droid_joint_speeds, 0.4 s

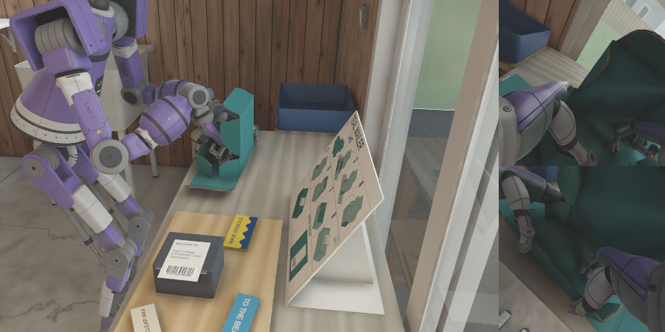R joints 41 16 -35 117 18 -102 32, 398 -52 31, -32 -1 -95, 93 20 -31, 61, tips 15 8 125, 23 85 125, 6 83 125, -10 42 58. L joints 16 23 -12 114 47 -42 50, 452 67 54, 14 -88 -46, -96 -23 14, 96, tips 17 37 106, 21 -129 107, 4 -130 108, -12 -131 104. Torso joints 448. Base. Camera 650 -1244 646, -9 88 -47, 99 11 1

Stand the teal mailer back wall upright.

[0.00, 0.00, 0.00, -0.01, 0.00, 0.01, 0.00, 0.37, 0.000, -0.011, -0.001, 0.000, 0.009, 0.000, 0.000, 0.008, 0.000, 0.000, 0.001, 0.007, -0.01, 0.01, -0.01, -0.01, 0.00, 0.06, -0.05, 0.00, -0.003, -0.001, 0.001, 0.000, -0.003, -0.001, 0.000, 0.000, 0.000, 0.000, 0.000, 0.000, 0.000, 0.000, 0.000, 0.000]
